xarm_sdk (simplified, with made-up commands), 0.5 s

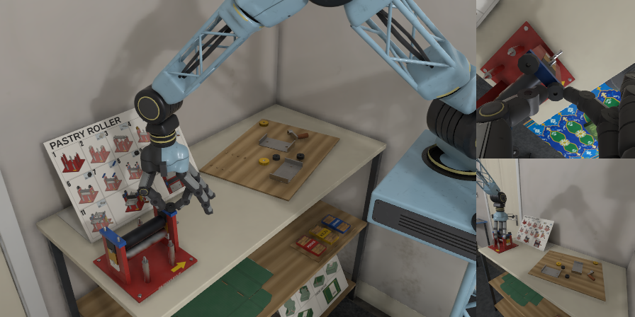R 621 385 1018, 0 0 -100, -75 -66 0, 20, tips 0 -23 175, 30 103 174, 0 20 177, -30 96 176. Camera -66 1014 1707, 51 -68 -52, -80 -60 -1
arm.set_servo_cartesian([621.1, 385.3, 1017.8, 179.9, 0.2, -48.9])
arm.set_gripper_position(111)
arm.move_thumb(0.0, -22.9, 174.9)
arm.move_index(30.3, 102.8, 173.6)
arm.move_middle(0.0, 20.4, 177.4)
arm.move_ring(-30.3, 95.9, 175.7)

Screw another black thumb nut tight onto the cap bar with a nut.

arm.set_servo_cartesian([619.9, 385.0, 1018.0, 180.1, -0.2, -63.5])
arm.set_gripper_position(132)
arm.move_thumb(0.0, -25.0, 174.6)
arm.move_index(30.3, 102.5, 173.4)
arm.move_middle(0.0, 22.8, 177.4)
arm.move_ring(-30.3, 95.6, 175.9)
